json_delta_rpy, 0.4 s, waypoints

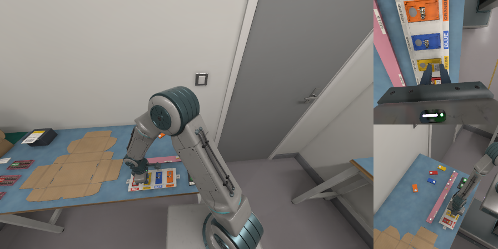R 314 353 47, 0 0 -100, -100 -5 0, 20. Base. Camera 6 146 734, 73 -4 -68, -5 -100 0

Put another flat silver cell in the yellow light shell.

{"arm": {"position": {"x": -0.6, "y": 1.1, "z": -10.3}, "rotation": {"roll": 0.1, "pitch": 0.1, "yaw": 0.0}, "grip": 0.16}}
